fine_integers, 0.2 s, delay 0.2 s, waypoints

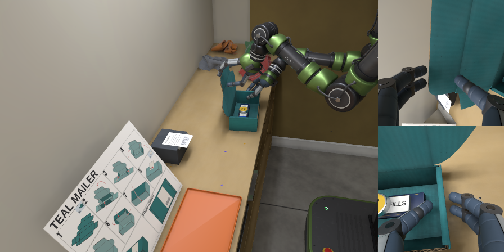R 573 -169 912, 67 1 -75, 4 -100 2, 26, tips 0 -22 145, 12 21 147, -12 21 146. L 647 1 1079, 83 5 -55, -55 -3 -83, 44, tips 0 31 145, 12 -30 146, -12 -30 146. Base. Camera 388 1133 1674, 30 -76 -58, -95 -30 -10
57298,-16921,91246,29264,674,11154,2552,0,-2161,14538,1152,2091,14668,-1152,2112,14618,64669,150,107908,-16617,15692,-8410,4399,0,3101,14541,1152,-2998,14643,-1151,-3018,14639,0,0,0

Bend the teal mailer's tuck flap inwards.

57260,-16908,91262,29262,680,11156,2575,0,-2186,14544,1151,2080,14673,-1151,2125,14614,65041,250,105676,-16653,15678,-8472,4437,0,3116,14510,1151,-3031,14649,-1151,-3052,14646,19,0,4
